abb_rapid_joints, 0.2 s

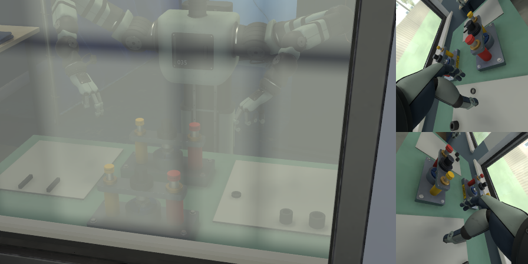R joints 159 52 16 118 22 -23 -77, 453 -238 185, -1 1 -100, 62 78 0, 73, tips 12 -4 105, 20 82 105, 6 81 105, -8 33 55. L joints 146 64 37 117 41 -21 -87, 451 246 173, 0 0 -100, -59 81 0, 56, tips 12 -5 105, 20 -73 105, 5 -73 105, -9 -34 55. Torso joints 736. Base. Camera 1944 450 844, -88 -21 -42, -23 97 -1
T_ROB_R: MoveAbsJ [158.6,51.5,15.8,118.2,21.9,-23.3,-76.5], vmax, fine, tool0;
T_ROB_R: g_MoveTo 72.5;
T_ROB_R: Set_thumb [12.4,-3.6,104.5];
T_ROB_R: Set_index [20.3,81.8,105.4];
T_ROB_R: Set_middle [5.6,81.2,105.4];
T_ROB_R: Set_ring [-8.2,33.5,55.4];
T_ROB_L: MoveAbsJ [146.2,64.4,36.8,116.6,40.8,-21.1,-86.9], vmax, fine, tool0;
T_ROB_L: g_MoveTo 56.0;
T_ROB_L: Set_thumb [12.3,-4.7,104.7];
T_ROB_L: Set_index [20.0,-73.1,105.3];
T_ROB_L: Set_middle [4.9,-73.5,105.5];
T_ROB_L: Set_ring [-8.5,-33.6,55.0];
Set_torso [735.9];
Set_base [0.0,0.0,0.0];

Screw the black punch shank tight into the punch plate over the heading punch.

T_ROB_R: MoveAbsJ [158.1,52.4,13.9,117.0,21.6,-24.3,-80.1], vmax, fine, tool0;
T_ROB_R: g_MoveTo 73.0;
T_ROB_R: Set_thumb [12.6,-3.8,104.5];
T_ROB_R: Set_index [20.4,81.9,105.4];
T_ROB_R: Set_middle [5.6,81.4,105.4];
T_ROB_R: Set_ring [-8.2,33.4,55.5];
T_ROB_L: g_MoveTo 56.2;
T_ROB_L: Set_thumb [12.4,-3.9,104.6];
T_ROB_L: Set_index [20.0,-73.0,105.3];
T_ROB_L: Set_middle [4.9,-73.7,105.5];
T_ROB_L: Set_ring [-8.5,-33.5,54.9];
Set_base [0.0,-0.1,0.0];
